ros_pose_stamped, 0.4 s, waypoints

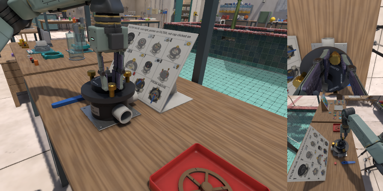R 604 -62 145, 0 0 -100, -100 2 0, 26. Camera 395 -466 331, 56 69 -45, 79 -62 3
pose: {position: {x: 0.6037, y: -0.0622, z: 0.1450}, orientation: {x: 0.701, y: -0.713, z: -0.001, w: 0.001}}
gripper: {position: 0.0260}

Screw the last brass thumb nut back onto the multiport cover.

pose: {position: {x: 0.6047, y: -0.0623, z: 0.1450}, orientation: {x: 0.367, y: -0.930, z: -0.002, w: 0.000}}
gripper: {position: 0.0189}
